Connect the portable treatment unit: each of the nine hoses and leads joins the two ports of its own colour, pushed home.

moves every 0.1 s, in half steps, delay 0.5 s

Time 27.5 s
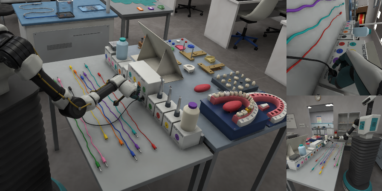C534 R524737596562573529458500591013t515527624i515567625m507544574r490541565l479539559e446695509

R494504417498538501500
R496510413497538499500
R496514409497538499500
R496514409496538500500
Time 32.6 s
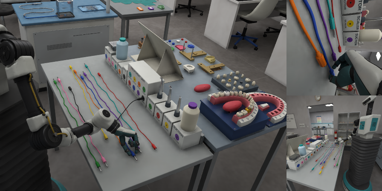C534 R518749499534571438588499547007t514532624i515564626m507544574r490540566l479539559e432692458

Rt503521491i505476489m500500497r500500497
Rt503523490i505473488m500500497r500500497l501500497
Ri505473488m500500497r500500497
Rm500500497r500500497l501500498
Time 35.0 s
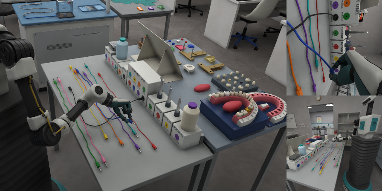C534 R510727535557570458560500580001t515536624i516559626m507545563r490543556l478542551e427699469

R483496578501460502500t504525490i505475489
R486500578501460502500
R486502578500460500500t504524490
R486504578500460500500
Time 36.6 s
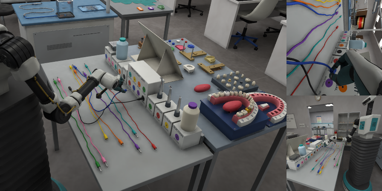C534 R500732607562571533453500588001t514536624i516559626m507545563r490543556l478542551e429703510

Rt503514496i502485495
Rt503511496i502488496
hold
Rt502512496
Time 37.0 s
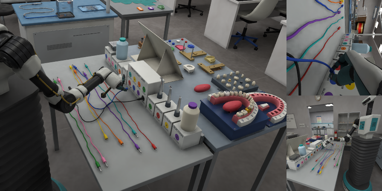C534 R502739619560571537448500585001t514536624i516559626m507545563r490543556l478542551e432698524

hold
R496496497
hold
hold
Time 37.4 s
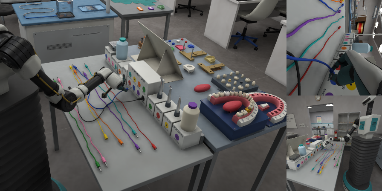C534 R502739620560571537448500585002t515535624i516559626m507545563r490543556l478542551e433698525

hold
R504494503498506505500
R511492508496512509500
R511492508
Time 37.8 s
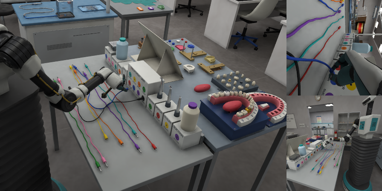C534 R502739619560571537448500585002t515535624i516559626m507545563r490543556l478542551e433698525

R506496506
R504496503
R503494501
R503496501
R504496503
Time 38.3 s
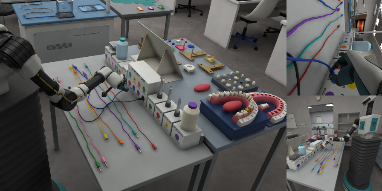C534 R504739620559573534451500587002t515535624i516559626m507545563r490543556l478542551e433697527

R504496503
R504496503
hold
hold
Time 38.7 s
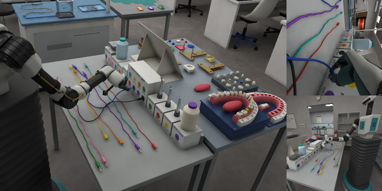C534 R505739621559574532452500588002t515535624i516559626m507545563r490543556l478542551e434695529

hold
R501496502t503517494i503483494
R507496505t503519493i503481493
R510494506500498500500
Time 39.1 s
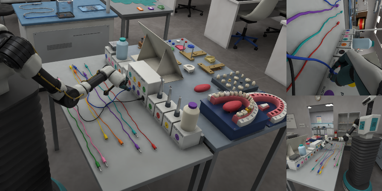C534 R506739622559574532452500588002t515535624i516559626m507545563r490543556l478542551e436694530

R510494506500496500500
R515492506500494500500t502523491i504478491
R518492508t502527489i505474489
R521492509501496497500t502530487i506470486
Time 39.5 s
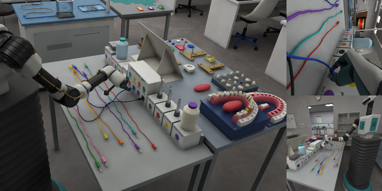C534 R507739622559574532452500588002t515535624i516559626m507545563r490543556l478542551e436694530

R518492508501494497500t502533484i506467482
R520492507t503535481i508463479
R523490508501496497500t502536480i508462478
hold
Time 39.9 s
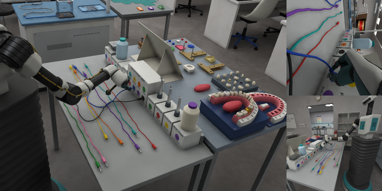C534 R509739623557575534449500586001t517536624i516559626m507545563r490543556l478542551e439691532

Rt501536481
R520492507
hold
hold
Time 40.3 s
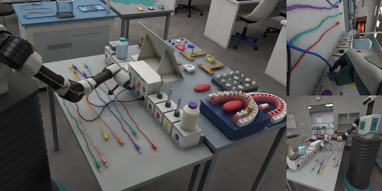C534 R510739624556575536446500584000t519537624i516559626m507545563r490543556l478542551e442689534

R511494503501504497500
R503496501501508497500
R497498499501510497500
R491498496501510497500t501528487i506469485
Rt501510497i502489497
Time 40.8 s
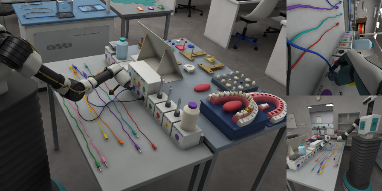C534 R510739624555575537445499584000t520538624i516559626m507545563r490543556l478542551e442688534

Rt502499500i500501500
Rt502498500i500503500
R496496497t502496499i500505499
Rt499493500i499506499m500498503r500498504l500498504
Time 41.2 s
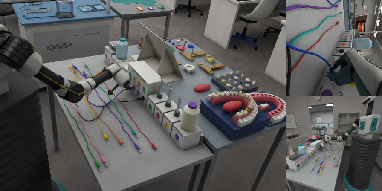C534 R509739624557575534449499586000t518537624i516559626m507545563r490543556l478542551e439691533

Rt497493500m500499503r500499503l500499503
Rt497496501i500501500m500499507r500498507l501498506
Rt498499500i500499500r500500504l500500503
Rr500500504l500500503
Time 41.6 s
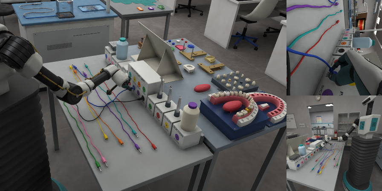C534 R509739623558574533451500587004t519534624i516562626m507545563r490543556l478542551e438692532

Rt499500500m499500502r500500502l500500502
Rm499500502r500500502
Rm500500502
Rm500500502r500499501l501500501
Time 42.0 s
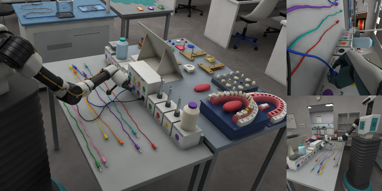C534 R509739623558574533451500587012t517528624i515567625m507544567r490541560l478540555e438692532

R492498498502502495500m500500502r500499501
R483500493507502487500m500500502
R476502490510502481500r500500501l500499501
R476500490511502478500
R481500494509502484500
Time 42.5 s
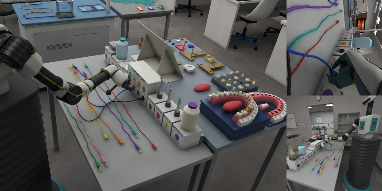C534 R509739623558574533451500587012t515528625i515566625m506543572r490541565l478540558e438692532

R489498497
hold
hold
Rt500505500i500495500
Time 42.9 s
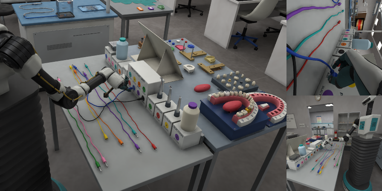C534 R506739622565567536452500588012t515528625i515566625m506543574r490540566l479539560e434696529

hold
Rt500505500i501495500
Rt500503499i500497499
Rt501511497i502489497m500500498r500500498l501500498
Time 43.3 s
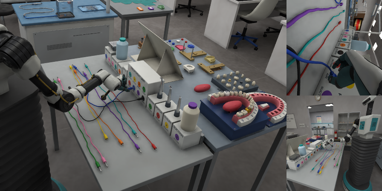C534 R505739621569562537453500588012t515528625i515566625m506543574r490540566l478539560e430698526

Rt500504499i500495499m500501500r500500499l501500500
Rt501512496i502488496m500500498r500500498l500501498
Rt502521492i504480491m500500497r500500497l500500497
R500496500t502524490i504477489
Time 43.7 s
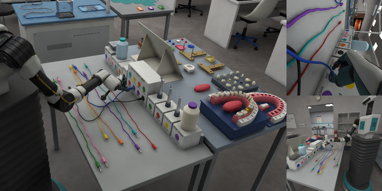C534 R505739621569562537452500588004t515533625i516561626m506543574r490540566l478539560e430699526

R504496503m500500497r500500497l501501498
R507494505t502524489i505476488m500500497r500500497l501501498
R509492504m500500497l501501498
R513490507501500497500m500500497r500500497l500500498
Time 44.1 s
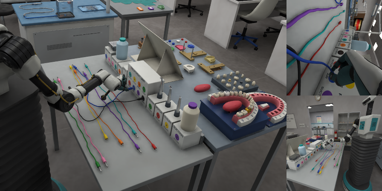C534 R505740621569562537452500588000t516538623i516555624m507544573r490540564l479539558e430699526

R518488508m500500497l500500498
R521486509i505476489m500500497r500501497l500500498
R525486512t502523490m500500497l500501498
R527488512m500501498
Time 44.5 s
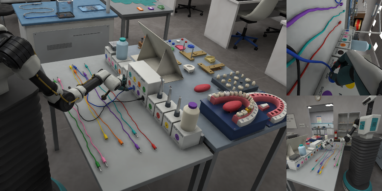C534 R505740622569563537452500588000t516539623i517555624m507544568r490540561l479540555e431698526

R531488515i505477489r499501499
R534488516t502522491i504478490m500501499l500501499
R534490516t502521491i504479490r500502499
R527488512i504480491
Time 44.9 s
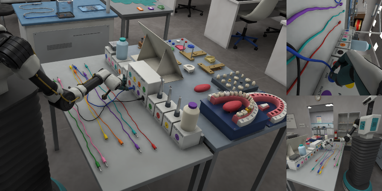C534 R505739622568563537452500588000t516539623i516555624m507544565r490541558l479540552e432697527

Rt501520492
R524488510
hold
hold
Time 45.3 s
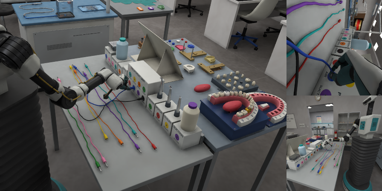C534 R508739623568563537452500588000t517539623i517555625m507545563r490542556l478542551e433696529

R515490508
R508492502
R500494500t501521491
R495496498
Rt501514495i503486494m500500502r500499502l500499501
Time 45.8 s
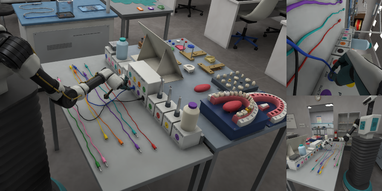C534 R508739623568563537452500588000t516539623i516555624m507545563r490543556l478542551e434695529

Rt499502499i500498499m500499505r500498506l501498505
R497494499t499493501i499507501m500497508l500499506
Rt498491501i498508501m499499508r500499507l501498507
Rt499491501i499508501
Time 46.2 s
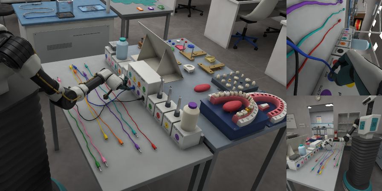C534 R507739623569562538452500588000t516538623i516555625m507545563r490543556l478542551e432697528

Rt500496500i500504500m500501503r500499503
Ri500501500m500500502r500500502l500500501
R495494498501502502500t500498500i499503500
R491480496503504505500
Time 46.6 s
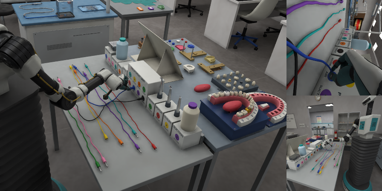C534 R508739623569562538452500588003t515533624i516560625m507543571r490541562l478540557e432697528

R486464492507508512500i500502500
R487456484512514518500i500501500
R489456481513520525500
R490462478513522527500
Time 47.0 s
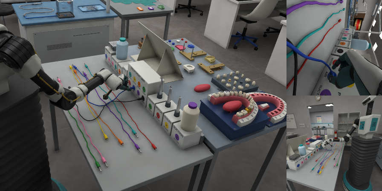C534 R507739623569562537452500588009t515530624i515564625m506543574r490540566l479539559e432697528

R491466480514522529500
R489478476514522529500
R491480475514524529500
R491488471512524530500
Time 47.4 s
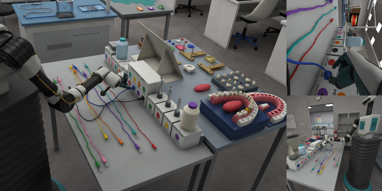C534 R505733620565566536460490591012t515528624i515566625m506543574r490541566l479539560e431699525

R490490469511524528500
R489496467511524528500
R489498467511524528500
R491504466511524528500
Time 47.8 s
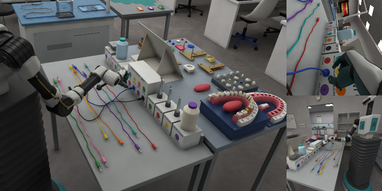C534 R503727615555577533482473595012t515528624i515566625m506543574r490541566l479539560e430701519

R490506465509524529500
R492506464509524529500
R492508464511526528500
R490508465510526527500
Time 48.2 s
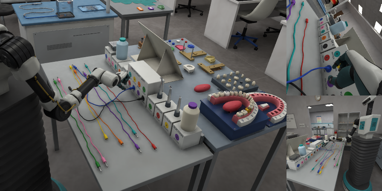C534 R501727609544584531502465594012t515528624i515566626m506543574r490541566l479539560e429703514

R491506466510526527500
R491506466511526528500
R492506468511526528500
R493502470513526527500
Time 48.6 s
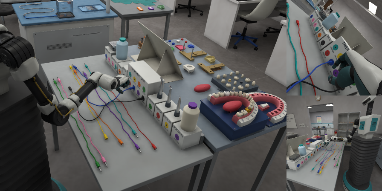C534 R499729601530591530529461588012t515528624i515566626m506543574r490541566l479539560e427704505

R492500473513526527500
R492500473513524527500
R492500473513524527500
R492500473513524527500
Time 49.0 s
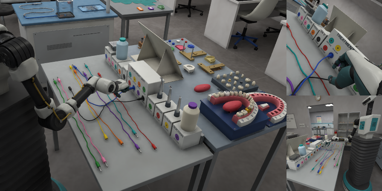C534 R498731595519593532549463579012t515527624i515566625m506543574r490541566l479539560e426705500

R490500473513524527500
R490502473513526527500
R490502473511526528500
R491504471511524528500
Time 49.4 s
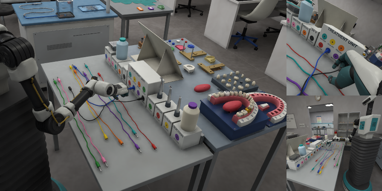C534 R496732589507592539569468565012t515528624i515566625m506543574r490541566l479539560e426705494

R490508469511524528500
R491510471510524527500
R491510475508520523500
R493510479505516518500
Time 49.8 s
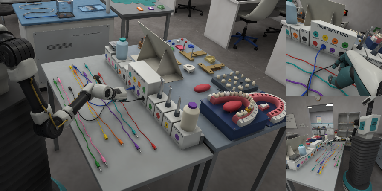C534 R494732583495588548586480546012t515527624i515566625m506543574r490541566l479539560e425705486

R493510483502512512500
R495506491501506506500
hold
R499498503500500500500
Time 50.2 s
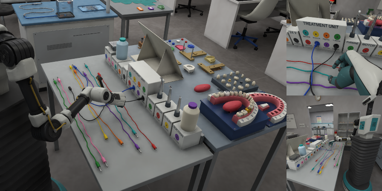C534 R492734577488583554595493532012t515528624i515566626m506543574r490541566l479539560e425704480

hold
hold
hold
hold
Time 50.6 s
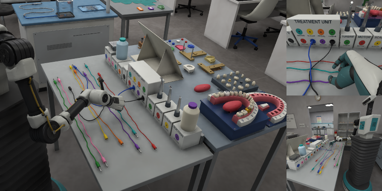C534 R491736574485581557597500525012t515527624i515566625m506543574r490541566l479539560e425703476

hold
R499498503
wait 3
B502502502
B506510507
B513520514
B520531521
B526540526
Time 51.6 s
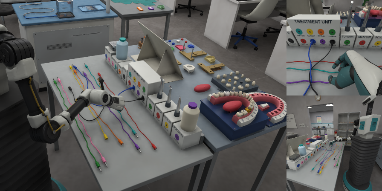C534 R491736575485581557597500525012t515527624i515566625m506543574r490541566l479539560e425703477

B530547531
B533552535
B534554536
B534553536
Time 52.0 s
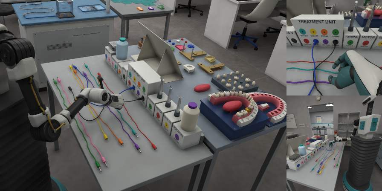C534 R488736580484581557596500527012t515527624i515566626m506543574r490541566l479539560e423703483

B532551535
B530547532
B525540527
B520531521
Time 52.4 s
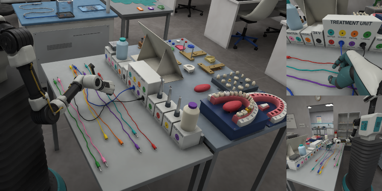C534 R471736614479581555594500535012t515527624i515566625m506543574r490541566l479539560e416703510

B514521515
B507510507
hold
hold
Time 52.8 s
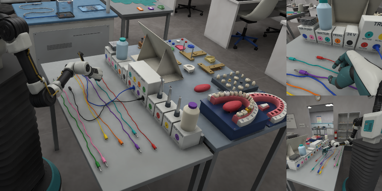C534 R449737648474581552589500545012t515527624i515566625m506543574r490541566l479539560e405703538

hold
hold
hold
hold
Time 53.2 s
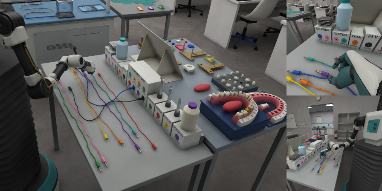C534 R437736663472581551587500549012t515527624i515566626m506543574r490541566l479539560e399703550

hold
hold
R495508512t500502500i500497500
R491520525t500504499i500496499
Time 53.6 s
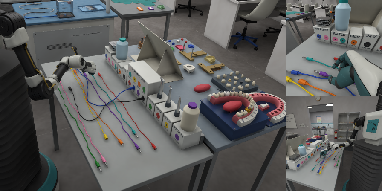C534 R438736661471581551587500549012t515527624i515566626m506543574r490541566l479539560e399703550

R490530535500502500500t501511497i501489497m500500498r500500498l500501498
R490536535t500503499i500496499m500501500r499500500l501500500
R490538528t501508498i501491498m500500498r500500498l500500499
R493534517t501512496i502487495m500500497r500500497l500500497
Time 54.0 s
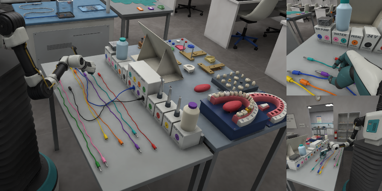C534 R438737662471581551587500549012t515528624i515566626m506543574r490541566l479539560e398703552

R498526508t500498501i500501501m500500501r500500501l500500501
R498518501t499491503i498511503
R497516499t499495502i499507502
Rt498502500i500498499m500500499r500500499l500500499
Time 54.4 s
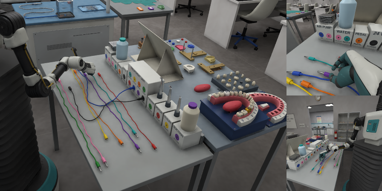C534 R436742668471581552588500548001t515535622i516558624m506544573r490541565l479539559e393706558

Rt499506499i501493499m500500497r500500497l500500498
Rt499507498i501493498l500500497
Rt499508498i501493498m500500497r500500497
Rt500510497i502491497m500500497l501501498
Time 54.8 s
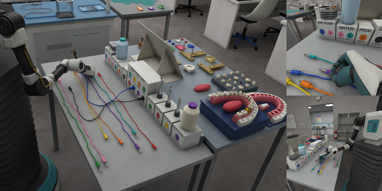C534 R436748670472581552588500548000t517535623i516557624m506544573r490540565l479539559e391707562

Rt500511497i502490497m500500497r500501498l501501498
Rt500512496i502489496m500500497r500501498
R503494494500502500500t500513496i501488496r500501498l500501498
R516478482498508501500t500514495i502487495m500500498r500501498
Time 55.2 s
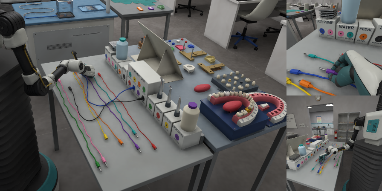C534 R436749671472581552588500548003t516534624i516558625m506544572r490540564l478539558e391707562

R534466466498516501500t500515495i502486495r500501498
R551462447499526498500t501512496i502489496m500500497r500501498l500500498
R560468438500534500500t501509498i501492498r499501497
R562474439500538500500l500501498
R558482443500540500500t501511496i501489496m500501498
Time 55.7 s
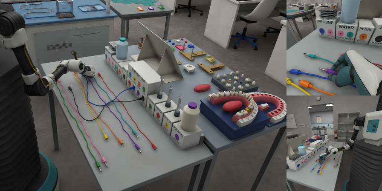C534 R436748670472581552588500548002t516534624i516558624m506544567r490541560l479540555e391707561

R553488451502538499500t501514495i502486494
R552488453502538499500t502516494i503484493
R552488453501540497500t501510497i501492497r500501499l500500499
R551484452499540498500i501493498
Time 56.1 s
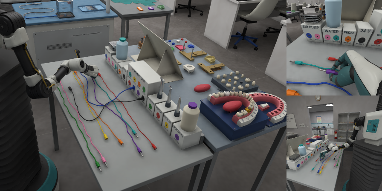C534 R446742661481581555595501532002t515534624i516558625m507544565r490542558l478541552e397704553

R552482449500540500500t501511497i501492498
R555476447500540500500t501509498i501493498
R559470445498540501500i502491497
R560466442498538501500t501510497i502489496
